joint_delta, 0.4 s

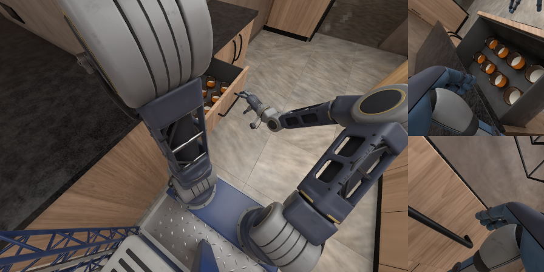R joints 14 55 37 116 -57 -46 1, 678 170 110, 24 62 -75, 38 65 66, 81, tips 13 -10 103, 18 89 104, 3 90 105, -11 90 102. L joints 66 -1 -6 124 45 54 -99, 405 427 283, 0 0 -100, -100 0 0, 81, tips 13 10 103, 18 -89 104, 3 -89 105, -11 -90 102. Torso joints 452. Camera 118 38 689, 42 28 -86, 55 -83 0

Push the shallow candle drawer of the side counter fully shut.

R479616499414382407472500t500500500r500500500
